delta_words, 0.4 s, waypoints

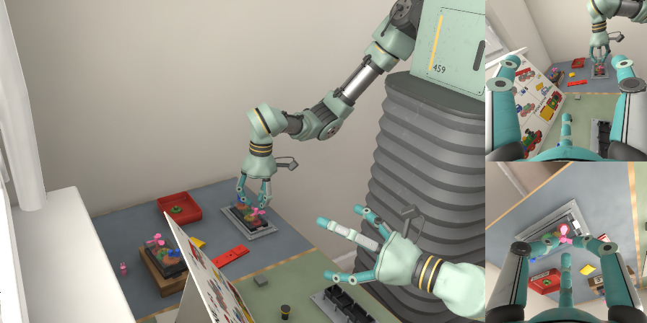R 45 634 962, -4 100 -3, -50 -5 -87, 25, tips 0 -21 146, 17 10 146, -18 10 146. L 186 491 628, -75 7 66, 63 -23 74, 142, tips 0 82 147, 71 -41 147, -71 -41 147. Base. Camera 723, 0 47 88, 100 -1 0

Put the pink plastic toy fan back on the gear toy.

R right 12 up 56 near 76 tipnear 11 tipleft 16 open 24t500489501i511507501m489506501 L right 0 B500500500
